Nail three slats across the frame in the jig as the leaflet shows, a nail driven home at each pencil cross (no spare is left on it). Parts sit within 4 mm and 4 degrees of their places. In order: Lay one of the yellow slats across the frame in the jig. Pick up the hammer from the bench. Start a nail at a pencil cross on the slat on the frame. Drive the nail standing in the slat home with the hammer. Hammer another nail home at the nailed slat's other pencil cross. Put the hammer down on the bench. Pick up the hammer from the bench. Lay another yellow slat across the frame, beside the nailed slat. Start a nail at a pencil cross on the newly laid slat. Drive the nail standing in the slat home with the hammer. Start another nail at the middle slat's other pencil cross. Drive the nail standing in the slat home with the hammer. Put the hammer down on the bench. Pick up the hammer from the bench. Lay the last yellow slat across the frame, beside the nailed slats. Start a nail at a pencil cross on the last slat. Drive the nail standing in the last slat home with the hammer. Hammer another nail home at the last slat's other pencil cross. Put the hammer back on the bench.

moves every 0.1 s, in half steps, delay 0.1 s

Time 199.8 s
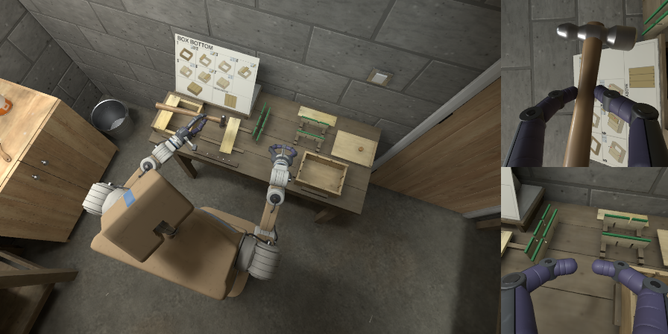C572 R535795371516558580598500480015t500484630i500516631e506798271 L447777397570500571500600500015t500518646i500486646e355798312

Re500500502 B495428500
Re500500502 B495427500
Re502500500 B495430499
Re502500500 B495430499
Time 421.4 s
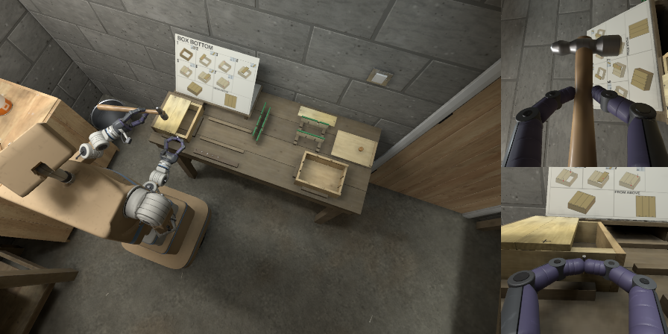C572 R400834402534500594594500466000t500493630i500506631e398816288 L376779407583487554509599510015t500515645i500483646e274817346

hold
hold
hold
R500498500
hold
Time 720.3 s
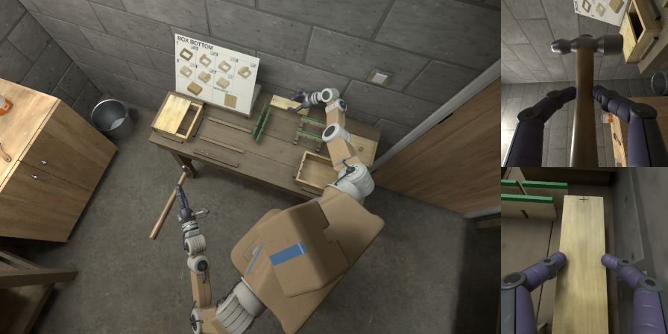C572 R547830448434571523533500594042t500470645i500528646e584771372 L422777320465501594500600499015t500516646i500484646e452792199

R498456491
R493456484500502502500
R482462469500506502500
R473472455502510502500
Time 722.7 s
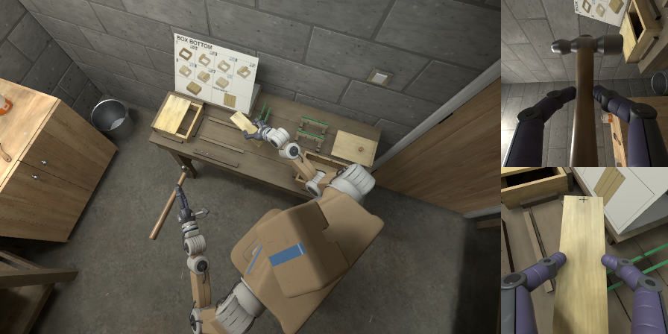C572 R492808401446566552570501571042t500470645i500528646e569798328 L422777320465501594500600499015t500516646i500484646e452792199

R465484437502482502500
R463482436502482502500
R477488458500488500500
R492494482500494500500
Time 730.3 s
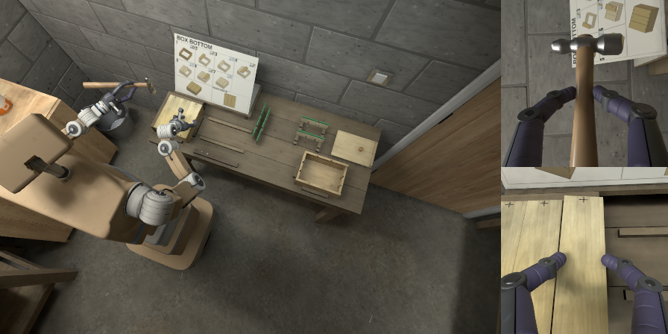C572 R414823422519574564593508463042t500470645i500528646e431791325 L359777440572501570499600499015t500516646i500484646e261792363

hold
hold
hold
hold
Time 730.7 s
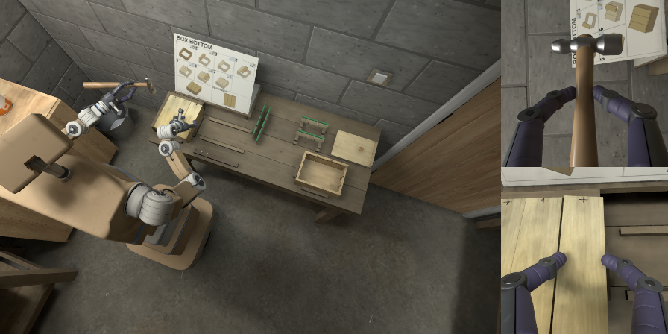C572 R414824422519574565593508464042t500470645i500528646e432791325 L359777440572501570499600499015t500516646i500484646e261792363

hold
R501500496
hold
R500500498
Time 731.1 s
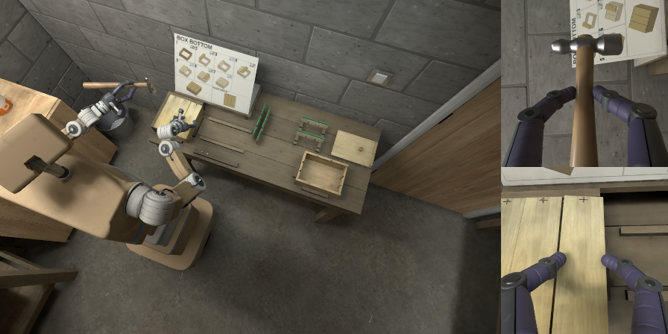C572 R414825422519574564593508464042t500470645i500528646e432791324 L359777440572501570499600499015t500516646i500484646e261792363

hold
R500500498
R501500496
R501496496
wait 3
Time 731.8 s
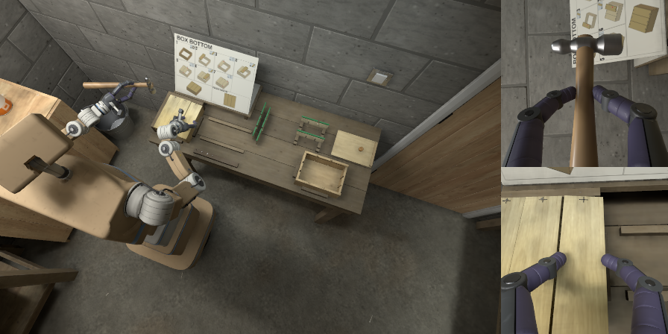C572 R414825422519574564593508464042t500470645i500528646e431791324 L359777440572501570499600499015t500516646i500484646e261792363

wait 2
R500498500
R500498502
R500496502
R500498502
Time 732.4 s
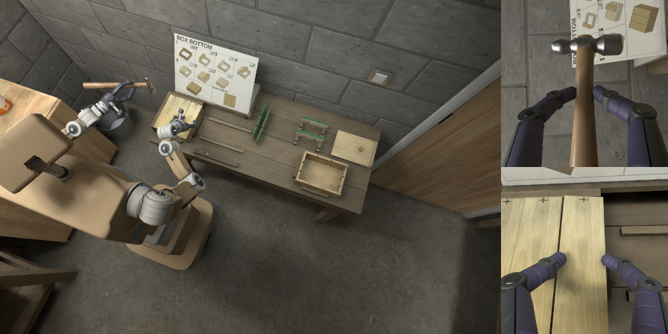C572 R414825422519574564593508463042t500470645i500528646e431791325 L359777440572501570499600499015t500516646i500484646e261792363

R499498504
hold
R500496502500498500500
hold
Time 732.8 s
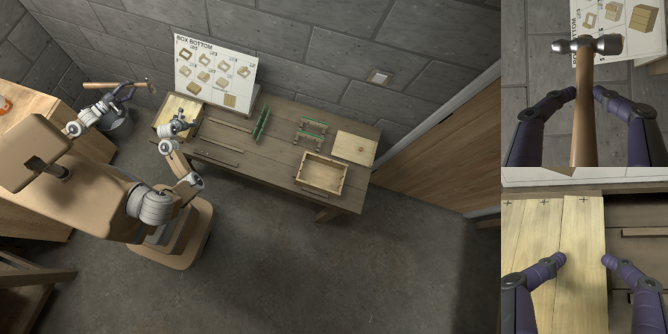C572 R414825423519574564593508463042t500470645i500528646e430791325 L359777440572501570499600499015t500516646i500484646e261792363

R500498498500500500500
hold
hold
Rt500526491
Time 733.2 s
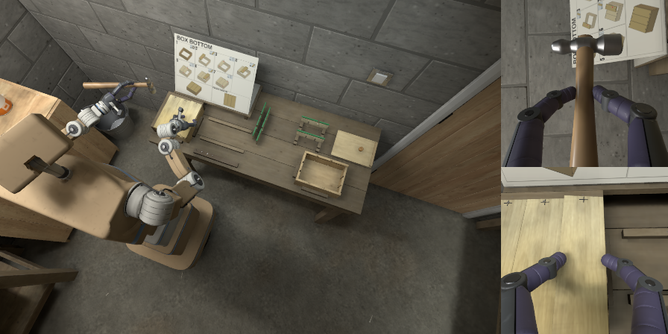C572 R413825424519574564593508464042t500470645i500528646e430791326 L359777440572501570499600499015t500516646i500484646e261792363

Rt500519494i500471488
Rt500504499i500492497
Rt500493501i500507500
Rt500492501i500510500
Rt500491501i500512501
Rt500496500
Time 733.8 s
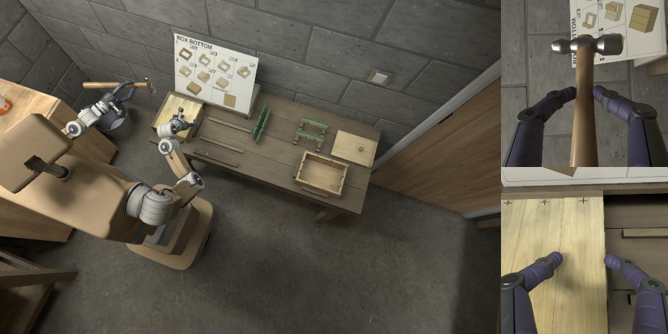C572 R413825424519574564593508464054t500464646i500534646e430791326 L359777440572501570499600499015t500516646i500484646e261792363

Rt500499500i500502500
hold
hold
R501484496
R501468494502498498500
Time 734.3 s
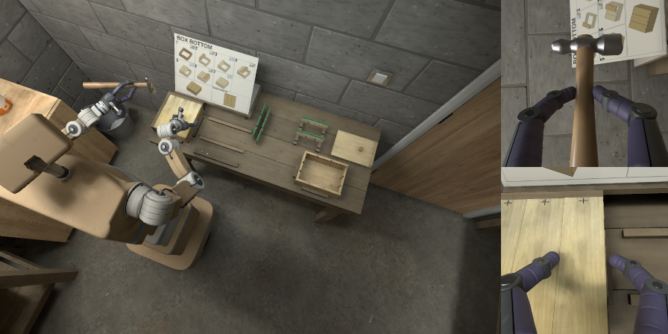C572 R413825423519574564593508464060t500462646i500538646e430791326 L359777440572501570499600499015t500516646i500484646e261792363

R499442487506492493500
R495420478511486488500
R494408472514482485500
R495412470514482485500
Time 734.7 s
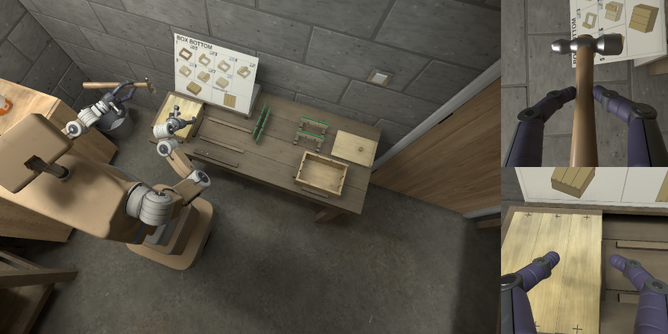C572 R413811421518569570596504471060t500462646i500538646e437788327 L359777440572501570499600499015t500516646i500484646e261792363

R499444479508488492500
R500478492
hold
hold
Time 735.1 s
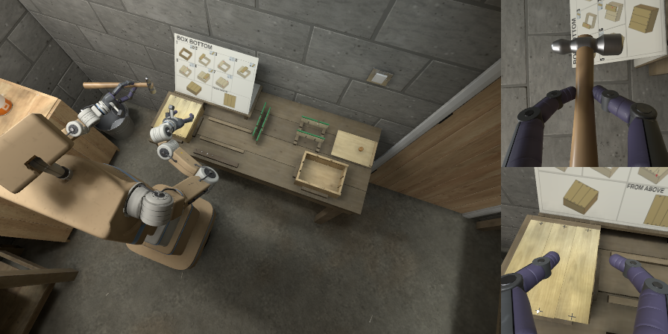C572 R412802418517565575598500478060t500462646i500538646e446783329 L359777440572501570499600499015t500516646i500484646e261792363

L501496496
R501508496e498510502 L501506496e507514497
R499524496e495528503 L501522496e512534492
R501538496e491542502 L500536498e515548489
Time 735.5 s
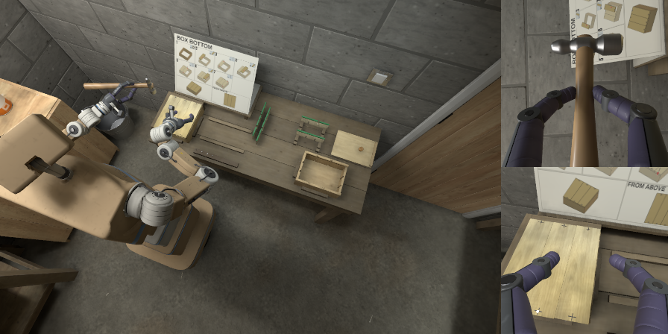C572 R412804418517565574598500478060t500462646i500538646e446784329 L359779440572501570499600499015t500516646i500484646e261793363

R500546498e487550501 L500546498e513552487
R498548498e486550499 L500546498e513550489
R499544496e489546502 L501542496e512548491
R501534496e494540507 L501532496e511546496
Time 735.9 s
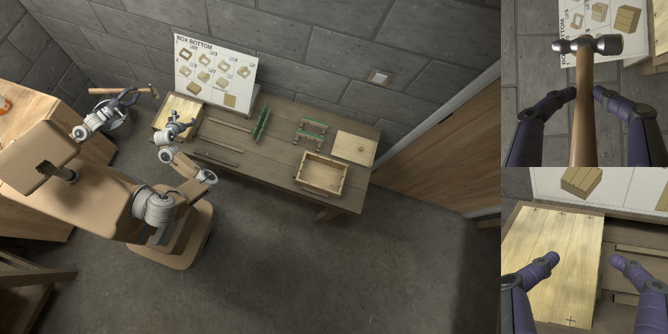C572 R412814418516565574598500478060t500462646i500538646e444793330 L359790440572501570499600499015t500516646i500484646e264804360

R500518498e499528514 L501516496e510540500
Re497514512 Le510522500
hold
hold
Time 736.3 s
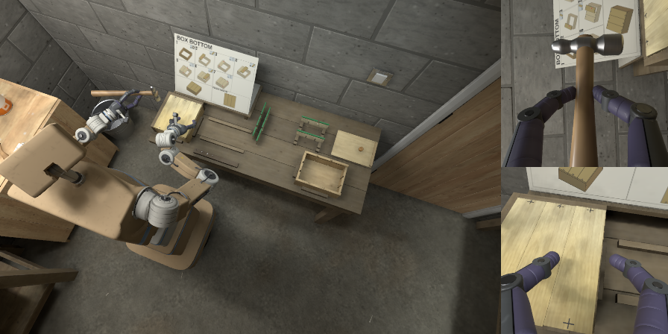C572 R412818418517565574598500478060t500462646i500538646e444799332 L359793440572501570499600499015t500516646i500484646e265812359

hold
hold
Rt500499501i500501501
Rt500491502i500509502
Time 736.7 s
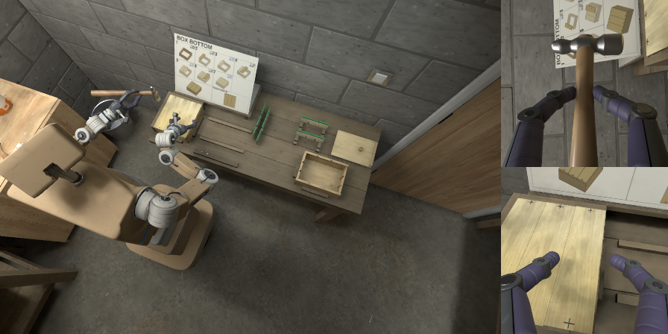C572 R412818418517565574598500478060t500462646i500538646e444799332 L359793440572501570499600499015t500516646i500484646e265812358

Rt500478503i500522503
Rt500471501i500529501
Rt500475498i500527498
Ri500517497
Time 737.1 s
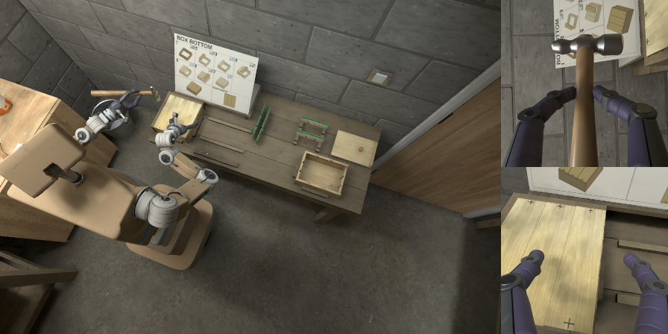C572 R412818418517565574598500478109t500436649i500562650e444799332 L359793440572501570499600499015t500516646i500484646e265812358

Rt500491497
hold
Rt500498499
R504496491502498498500t500506501i500495500
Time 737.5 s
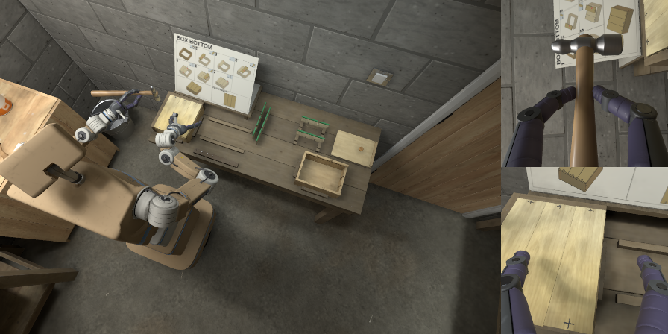C572 R412818418517565574598500478126t500425646i500574647e444799332 L359793440572501570499600499015t500516646i500484646e265812358

R526494459513492499500t500514501i500488500
R548492425523486499500t500513500
R558490409527484500500t500510499i500490499e579522362
R561490405529482500500t500506499i500490499e580504338
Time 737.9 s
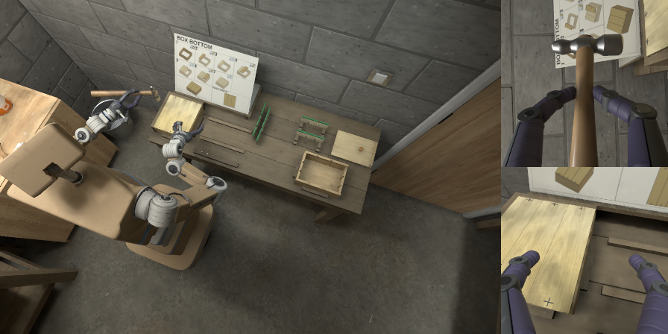C572 R419817408511556582599501485108t500438647i500562647e455799323 L359793440572501569499600499015t500516646i500484646e265812358

R557490404529482498500t500505500i500489500e593462345
R554490408527482498500t500505500i500488500
R554492410527480500500t500506500i500488498
R556492408529480500500t500507500i500488494
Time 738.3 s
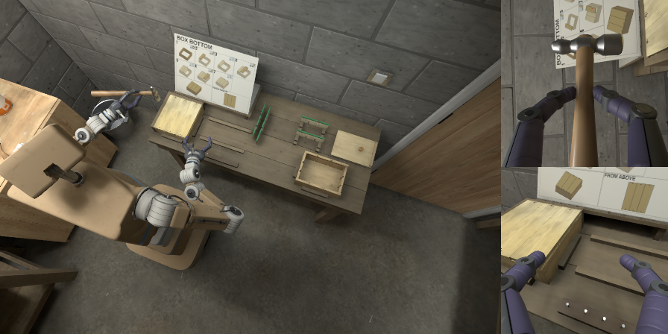C572 R432815389501538592600502499088t500445646i500550647e473793291 L359793440572501569499600500015t500516646i500484646e265812358

R558494409529480500500t500508500i500488488
R555498414529482498500t500508499i500487486
R544520434523486499500t500508496i500489489
R530544458516490500500t500508493i500489495
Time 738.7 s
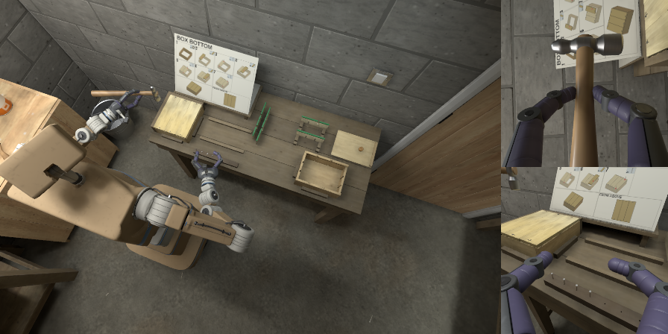C572 R443814371488519597599501513062t500454646i500533634e484771271 L359793440572501569499600500015t500516646i500484646e265812359

R514560483t500509490i500490498
R502568498504498499500t500512488i500488500
R498572508t500510491i500489500
R496566509t500508495i500495500
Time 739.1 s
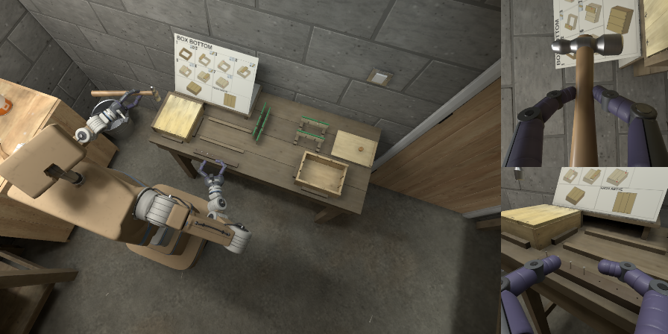C572 R446828368484513598599500517037t500467634i500521631e481776270 L359793440572501570499600499015t500516646i500484646e266812359

R497540505t500505498i500496500
R498510502t500505499
R498498500t500505500
Rt500507500
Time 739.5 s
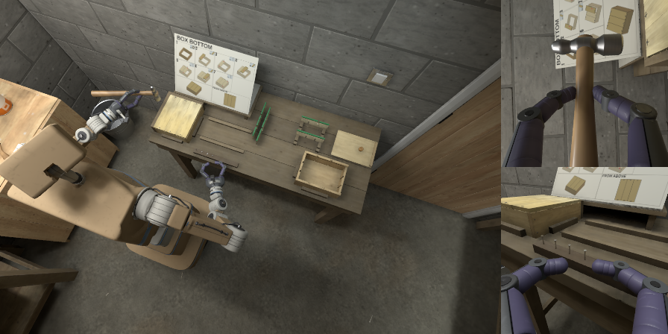C572 R446835369484513598599500516024t500475630i500516631e477783272 L359793440572501570499600499015t500516646i500484646e266812359

Rt500506500
Rt500505500
Rt500504500
Rt500500499i500498498
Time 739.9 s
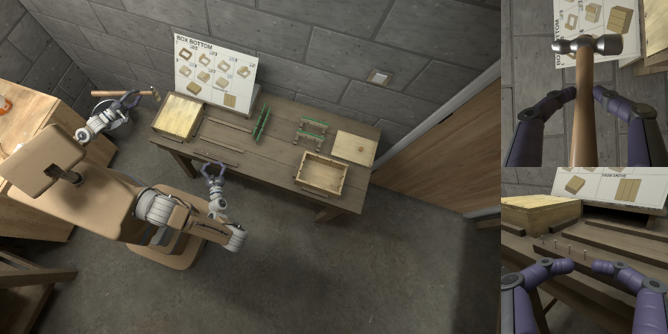C572 R446835369484513598599500516017t500481630i500515631e477783272 L359793440572501570499600499015t500516646i500484646e266812359

Rt500503498i500493497
Rt500501499i500498499
R498496500t500504499i500496498
Rt500501501i500504501
hold
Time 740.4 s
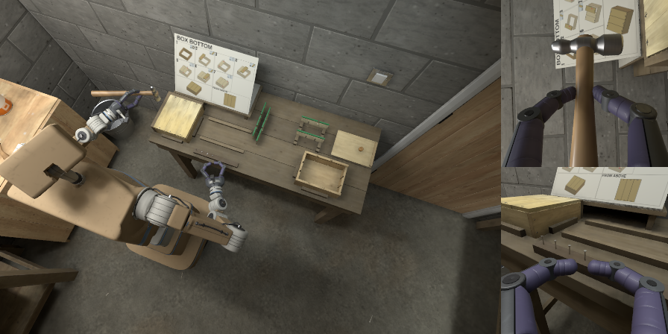C572 R446835369484513598599500516010t500485629i500511629e477783272 L359793440572501570499600499015t500516646i500484646e266812359

Ri500504502
R497502505
R496508518
R496510526
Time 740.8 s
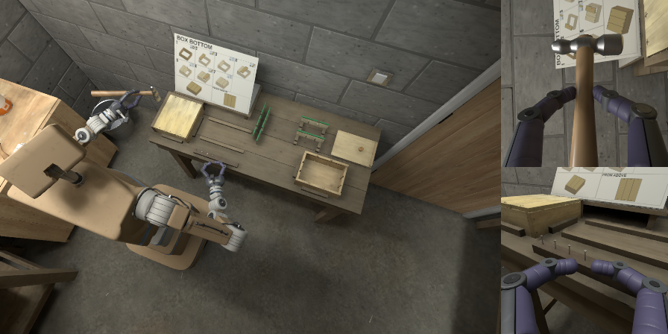C572 R446836370484513598599500516013t500485630i500515630e477784272 L359793440572501570499600499015t500516646i500484646e266812359

R496510526
R497506522
R496502519
R494502517e500506518
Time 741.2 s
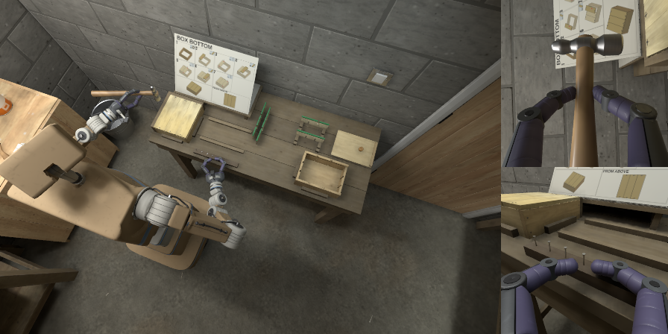C572 R445838376484513598599500516014t500485630i500515630e476787275 L359793440572501570499600499015t500516646i500484646e266812359

R496502516
R497500514
hold
hold
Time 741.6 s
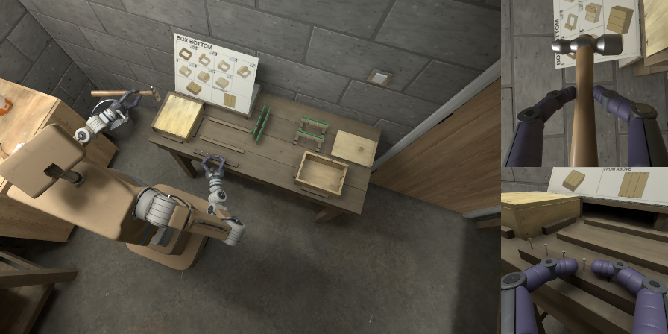C572 R445839379484513598599500516014t500485630i500515630e475789278 L359793440572501570499600499015t500516646i500484646e266812359

hold
Rt500506500i500495500
hold
Ri500495500
Rt500503500i500495500
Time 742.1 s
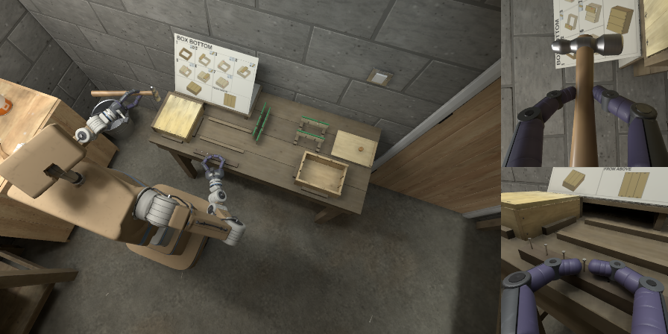C572 R445839379484513598599500516004t500490630i500511631e475789278 L359793440572501570499600499015t500516646i500484646e266812358

Rt500503500i500495500
Rt500503500i500495500
Rt500504500i500496500
Rt500500499i500497498
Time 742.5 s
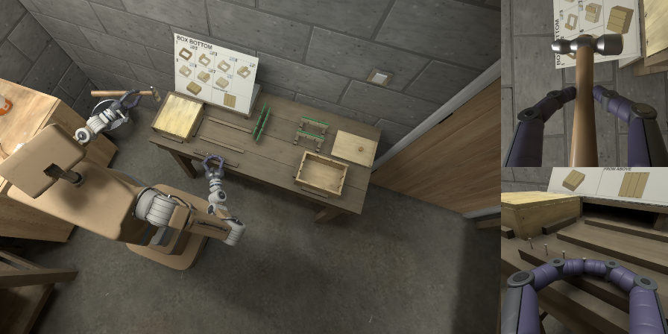C572 R445839379484513598599500516000t500493630i500506631e475789278 L359793440572501570499600499015t500516646i500484646e266812359

Rt500502498i500495496
Rt500501498
Rt500503498i500495497
R498490498t500503499
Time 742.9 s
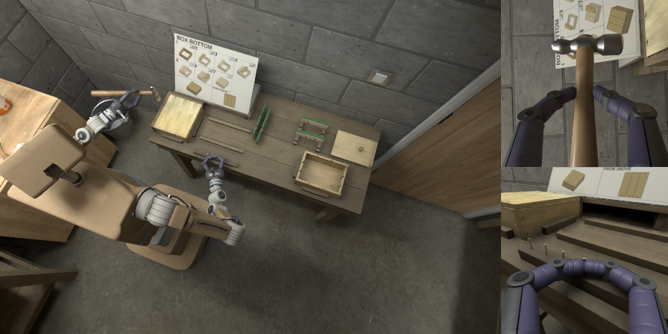C572 R445839379484513598599500516000t500493629i500505630e475789278 L359793440572501570499600499015t500516646i500484646e266812359

R498476498i500495498
R494462501
R489452504
R477440511
